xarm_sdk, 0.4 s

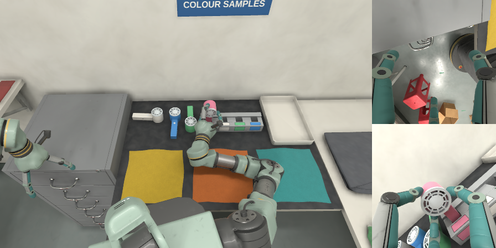R 584 -314 144, 87 -49 1, -16 -30 -94, 51, tips 0 -32 146, 30 18 146, -29 17 146. L 438 344 175, 0 0 -100, 0 -100 0, 142, tips 0 82 147, 71 -41 147, -71 -41 147. Base. Camera -44 -46 892, 61 -15 -78, -26 -96 -2
right.set_servo_cartesian([584.1, -314.4, 144.3, -89.7, -19.7, -119.7])
right.set_gripper_position(304)
right.move_thumb(0.0, -31.8, 145.8)
right.move_index(29.6, 18.3, 146.0)
right.move_middle(-28.6, 17.4, 146.0)
left.set_servo_cartesian([438.3, 343.8, 174.6, 179.9, 0.1, 0.0])
left.set_gripper_position(850)
left.move_thumb(0.0, 82.0, 146.6)
left.move_index(71.1, -41.0, 146.5)
left.move_middle(-71.1, -41.0, 146.5)
base.move(0.0, 0.0, 0.0)

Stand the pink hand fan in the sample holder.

right.set_servo_cartesian([584.2, -315.1, 141.4, -89.7, -19.7, -119.7])
right.set_gripper_position(216)
right.move_thumb(0.0, -24.8, 143.8)
right.move_index(18.6, 13.3, 143.0)
right.move_middle(-17.6, 12.5, 143.0)
left.set_servo_cartesian([438.2, 344.1, 174.5, 179.9, 0.1, 0.0])
base.move(0.1, 0.1, 0.0)
